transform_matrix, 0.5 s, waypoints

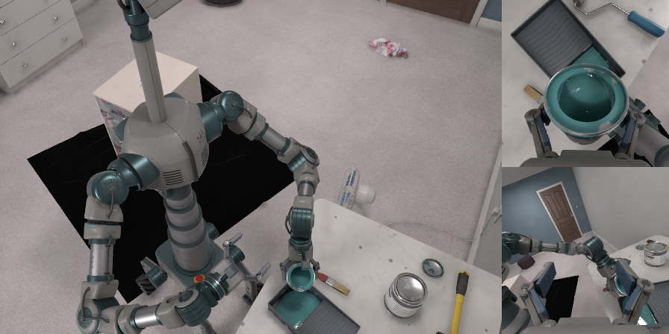R 454 -67 403, -4 100 -7, 95 1 -30, 96. L 524 67 130, 30 -30 -90, -70 -71 0, 86. Base. Camera 824 -447 1399, -45 45 -77, 72 70 -1
right matrix: 0.296 0.954 -0.035 0.454 0.078 0.013 0.997 -0.067 0.952 -0.298 -0.071 0.403; gripper: 0.096
left matrix: 0.643 -0.703 0.305 0.524 -0.634 -0.712 -0.302 0.067 0.429 0.001 -0.903 0.130; gripper: 0.086
base: 0.000 0.000 0.000

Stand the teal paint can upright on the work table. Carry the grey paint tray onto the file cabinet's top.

right matrix: 0.294 0.955 -0.034 0.454 0.077 0.012 0.997 -0.067 0.953 -0.296 -0.070 0.403
left matrix: 0.479 -0.703 0.526 0.530 -0.466 -0.711 -0.526 0.060 0.744 0.007 -0.669 0.131; gripper: 0.070
